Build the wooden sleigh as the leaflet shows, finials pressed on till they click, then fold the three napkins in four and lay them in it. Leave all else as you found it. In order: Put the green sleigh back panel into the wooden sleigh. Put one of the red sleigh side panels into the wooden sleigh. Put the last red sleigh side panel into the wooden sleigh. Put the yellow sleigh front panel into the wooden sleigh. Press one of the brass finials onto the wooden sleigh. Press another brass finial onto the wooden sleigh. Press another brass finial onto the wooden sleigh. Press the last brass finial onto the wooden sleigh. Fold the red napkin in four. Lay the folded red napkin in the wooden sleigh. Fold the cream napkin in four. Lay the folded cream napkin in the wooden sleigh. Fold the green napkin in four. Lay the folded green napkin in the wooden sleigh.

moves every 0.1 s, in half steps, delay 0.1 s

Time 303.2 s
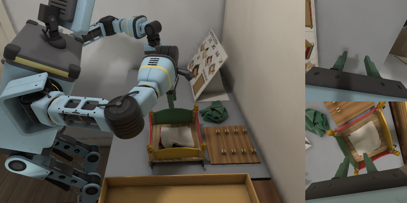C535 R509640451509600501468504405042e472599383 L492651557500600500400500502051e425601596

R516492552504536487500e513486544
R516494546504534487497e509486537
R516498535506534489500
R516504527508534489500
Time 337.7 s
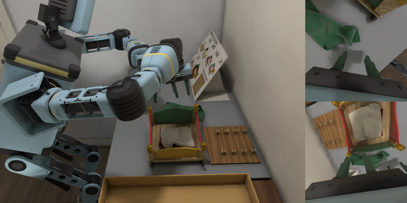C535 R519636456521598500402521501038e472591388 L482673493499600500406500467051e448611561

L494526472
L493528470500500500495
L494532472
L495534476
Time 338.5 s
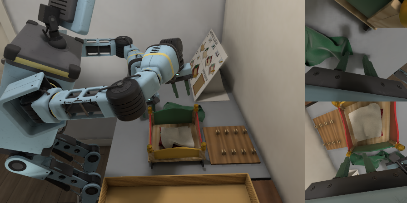C535 R519636456521598500402521501038e472591388 L480686484500600500406500467040e449619554

L501510499
hold
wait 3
L500502500
L500504500
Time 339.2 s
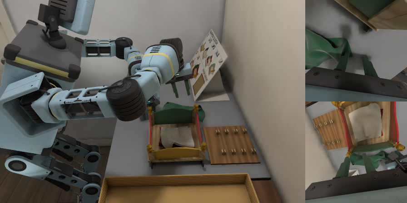C535 R519636456521598500402521501038e472591388 L480687484500600500406500467040e449620553

L500504500
L500504500
L500504500
L497504500
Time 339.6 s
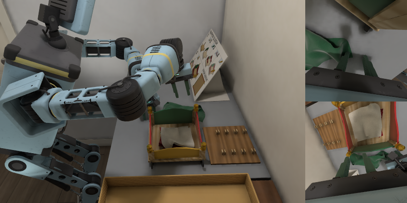C535 R519636456521598500402521501038e472591388 L480688484500600500406500467040e449620553

L493506499
L489504500500500500497
L482504502
L479504502
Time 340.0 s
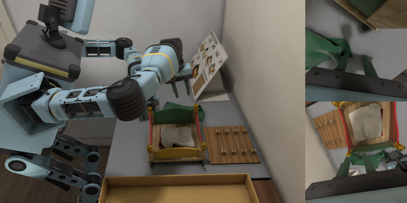C535 R519636456521598500402521501038e472591388 L479688484501600500406501467037e449620554

L476504499
L476504499
L475504500
L475504500
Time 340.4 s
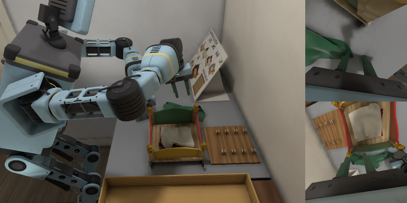C535 R519636456521598500402521501038e472591388 L474688484501600500406501467037e449620556

L475504500
L475504500
L477504500
L480504500
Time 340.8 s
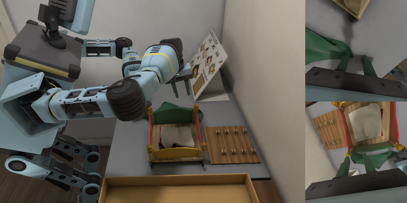C535 R519636456521598500402521501038e472591388 L469688483501600500406501467037e448621557

L483506500
hold
L494504500
hold
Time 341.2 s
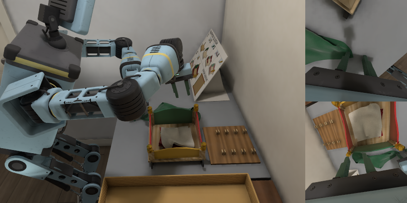C535 R519636456521598500402521501038e472591388 L467688483501600500406501467037e448621557

hold
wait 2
L500496500500498500500
L499492501500496500500
L503484503500492503500
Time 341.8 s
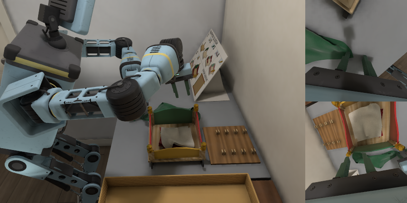C535 R519636456521598500402521501038e472591388 L467688483501600500406501466037e448621557

L507476504500488503500
L514480505500482500500
L520492508500478500500
L524500510500478500500
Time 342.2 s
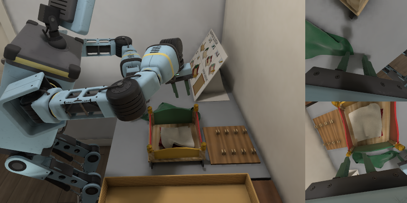C535 R519636456521598500402521501038e472591388 L468684484500600500410500456037e448619558

L524502510500478500500
L521508507500482500500
L517514505500486500500
L509516503500492500500
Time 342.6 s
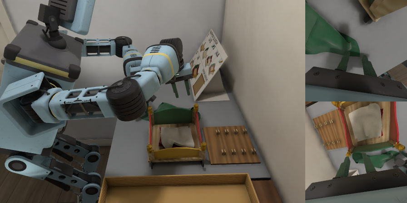C535 R519636456521598500402521501038e472591388 L473685486500600500418500443037e448621558

L503514500
L500508500
L500504500
hold
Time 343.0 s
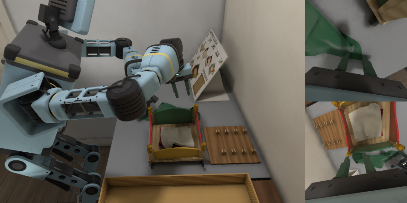C535 R519636456521598500402521501038e472591388 L474688486500600500419500441037e448622558

hold
L500498500
L500494500
L501490501
L503490503
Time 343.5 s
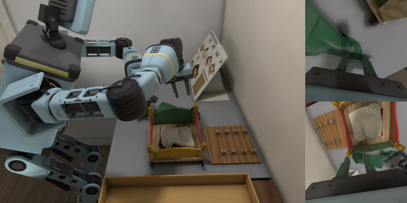C535 R519636456521598500402521501038e472591388 L474687486500600500419500442037e448621558

L504496504
L506504503
L504508501
L501508501
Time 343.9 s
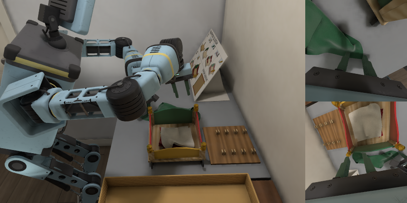C535 R519636456521598500402521501038e472591388 L475687487500600500419500441037e448621558

L500504500
hold
hold
L500502500
L500504500
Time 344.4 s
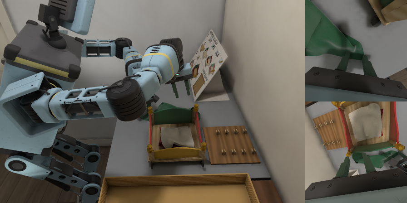C535 R519636456521598500402521501038e472591388 L475687487500600500419500442037e448622558

L500506500
L500506500
L500506500
L500506500
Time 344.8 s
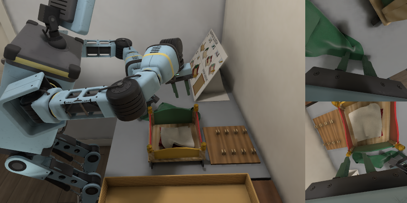C535 R519636456521598500402521501038e472591388 L475688487500600500419500442037e448622558

L500508500
hold
L500506500500500500490
L500506500500500500490
hold
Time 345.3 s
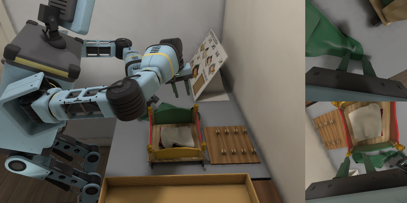C535 R519636456521598500402521501038e472591388 L475688487500600500419500441027e448622558

L499506501499500501503
L499506501499500501493
L499506501501500501490
hold
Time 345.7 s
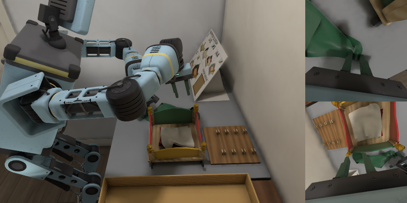C535 R519636456521598500402521501038e472591388 L475688487500600500419500441020e448622558

hold
L500506500499500501492
hold
hold
